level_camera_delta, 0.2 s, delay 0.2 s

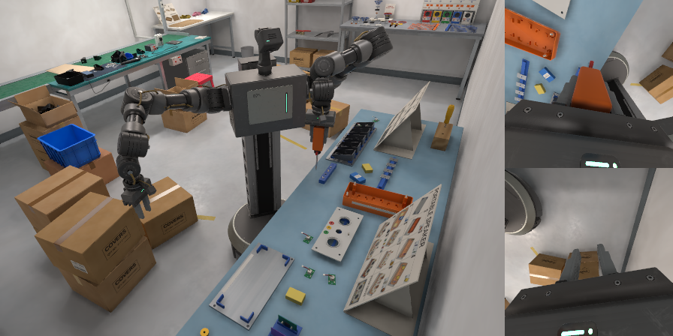R -447 775 859, 0 100 0, -32 0 -95, 32. L 230 654 1113, -1 100 0, -95 -1 33, 42. Base. Camera 931, -3 57 82, 100 6 0

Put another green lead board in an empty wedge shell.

R501499501500500500500 L500498503500500500490 B500500609
